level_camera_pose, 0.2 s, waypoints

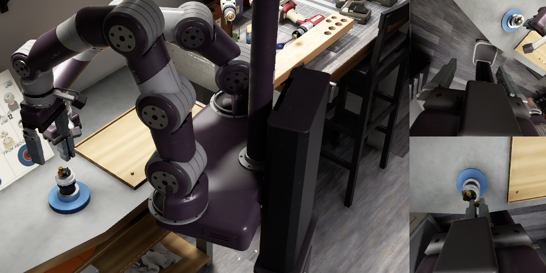R -393 1145 1298, 1 100 0, 65 -1 76, 10. L -355 910 1066, 0 100 0, 36 0 93, 94. Base. Camera 1309, -1 64 77, 100 1 0
R402786575501600500565499576010 L411728517500600500536500593094 B500500500

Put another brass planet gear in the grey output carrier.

R401786574501600499565500576000
